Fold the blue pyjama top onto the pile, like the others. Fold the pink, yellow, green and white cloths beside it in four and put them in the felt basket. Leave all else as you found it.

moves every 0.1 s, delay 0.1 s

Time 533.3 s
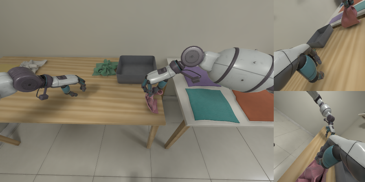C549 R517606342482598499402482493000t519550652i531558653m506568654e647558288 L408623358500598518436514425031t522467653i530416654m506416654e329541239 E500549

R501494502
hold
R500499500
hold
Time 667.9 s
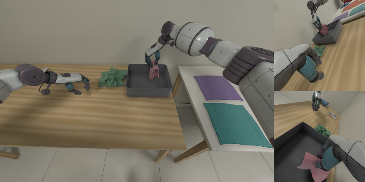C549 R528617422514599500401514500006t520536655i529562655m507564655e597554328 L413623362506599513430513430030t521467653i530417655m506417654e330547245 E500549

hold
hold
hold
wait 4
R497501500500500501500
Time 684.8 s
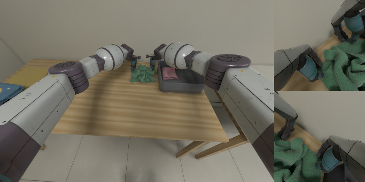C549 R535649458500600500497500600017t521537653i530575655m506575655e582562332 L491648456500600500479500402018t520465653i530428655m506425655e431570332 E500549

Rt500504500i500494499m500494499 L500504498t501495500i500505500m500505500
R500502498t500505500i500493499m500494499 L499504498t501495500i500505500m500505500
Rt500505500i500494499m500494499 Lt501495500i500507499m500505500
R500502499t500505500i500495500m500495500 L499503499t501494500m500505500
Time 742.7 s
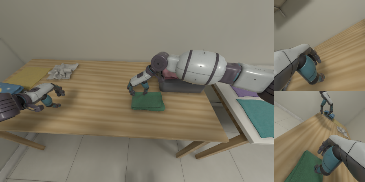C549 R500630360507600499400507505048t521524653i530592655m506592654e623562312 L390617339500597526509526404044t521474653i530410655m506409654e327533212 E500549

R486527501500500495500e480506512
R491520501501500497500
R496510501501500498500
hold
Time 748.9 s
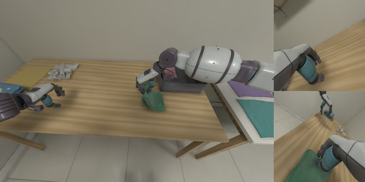C549 R512623359507600500400507506008t521540653i531567655m506568655e631557306 L390618339500597526509526404044t521474653i530410655m506409654e327533211 E500549

R511484499500500502500
R510487499500500502500
R507490500
R504495500
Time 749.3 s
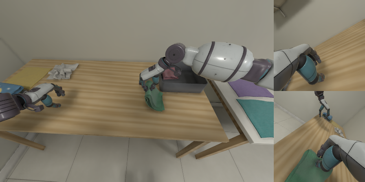C549 R516616359504600501400504506008t521540653i531567655m506568655e635556302 L390618339500597526509526404044t521474653i530410655m506409654e327533212 E500549

R501498500
hold
hold
hold
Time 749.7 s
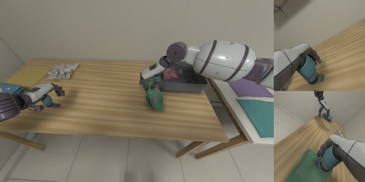C549 R516615359504600500400504506008t521540653i531567655m506568655e636555302 L390618339500597526509526404044t521474653i530410655m506409654e327533211 E500549

R500500500500500501500
hold
R503495500
R507488499e505493496
R512480499500500501500e509488493
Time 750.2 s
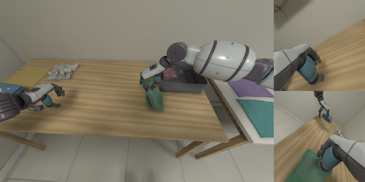C549 R517615359503600500400503506008t521540653i531567655m506568655e637555301 L390618339500597526509526404044t521474653i530410655m506409654e327533211 E500549

R516474499500500502500
R517470500
R518469501500500501500
R517470501500500501500
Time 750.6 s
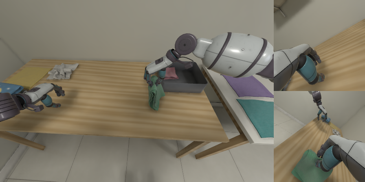C549 R523604358502600501400502506008t521540653i531567655m506568655e641550297 L390617339500597526509526404044t521474653i530410655m506409654e327533211 E500549

R517469502499500501500e509487491
R516468502499499501500e507486493
R516466504e506486494
R516467505
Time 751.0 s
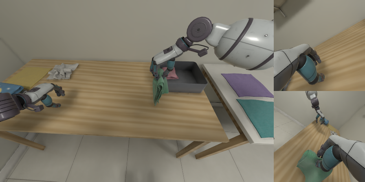C549 R530591359500600500400500505008t521540653i531567655m506568655e645545293 L390617339500597526509526404044t521474653i530410655m506409654e327533211 E500549

R516468505
R517473506
R519478507
R522483509
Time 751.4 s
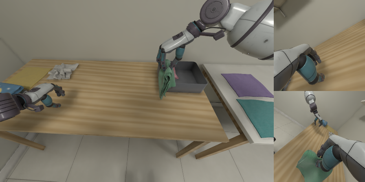C549 R537578362500600500400500505008t522540653i531567655m506568655e647541292 L390618339500597526509526404044t521474653i530410655m506409654e327533212 E500549

R524486510e504493495
R527489512500499500500e503494496
R529489515e503496496
R531490516e502496497
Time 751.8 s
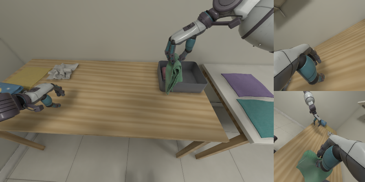C549 R547571366500600500400500504008t522540653i531567655m506568655e649538289 L390617339500597526509526404044t521474653i530410655m506409654e327533211 E500549

R532492517e502497497
R533493518500499499500e500498500
R532495518e500498500
R531496518
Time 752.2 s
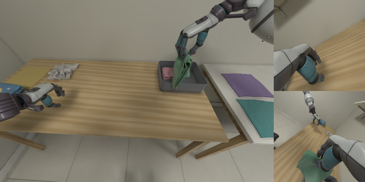C549 R561568373500600500400500504008t522540653i531567655m506568655e650538288 L390617339500597526509526404044t521474653i530410655m506409654e327533212 E500549

R530497518
R530500519
R530501521
R530501523
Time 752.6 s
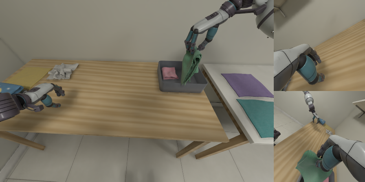C549 R574566381499600500400500503008t522540653i531567655m506568655e649538289 L390617339500597526509526404044t521474653i530410655m506409654e327533211 E500549

R530500525e492497510
R530500525e491496511
R530501524e491495511
R529503523
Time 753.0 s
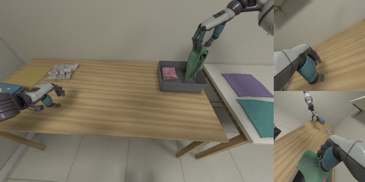C549 R587567392499600500400499503008t522540653i531567655m506568655e646537293 L390618339500597526509526404044t521474653i530410655m506409654e327533212 E500549

R528501522
R527500519
R526502515
R524505510
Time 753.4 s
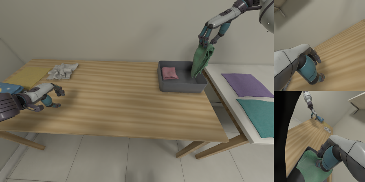C549 R599567401499600500400499503008t522540653i531567655m506568655e641536298 L390617339500597526509526404044t521474653i530410655m506409654e327533211 E500549

R522508506
R518513504e499500501
R512516502
R506511501
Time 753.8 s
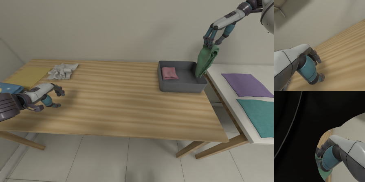C549 R608571404499600500400499503008t522540653i531567655m506568655e639537300 L390617339500597526509526404044t521474653i530410655m506409654e327533212 E500549

R502505500
hold
hold
hold
